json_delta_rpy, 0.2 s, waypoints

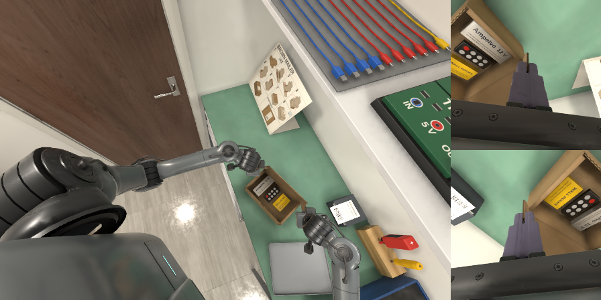R 474 -141 173, 35 3 -94, -67 70 -22, 2. L 472 140 171, 34 -4 -94, 68 70 22, 2. Base. Camera 199 43 970, 26 29 -92, 75 -67 0

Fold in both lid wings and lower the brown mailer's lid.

{"right": {"position": {"x": -11.5, "y": 19.3, "z": -5.0}, "rotation": {"roll": 7.2, "pitch": 1.5, "yaw": -23.5}, "grip": 0.00}, "left": {"position": {"x": -11.3, "y": -18.0, "z": -4.6}, "rotation": {"roll": -7.6, "pitch": 1.1, "yaw": 23.5}, "grip": 0.00}, "base": {"forward": 0.2, "left": -0.1, "turn_left": 0.0}}
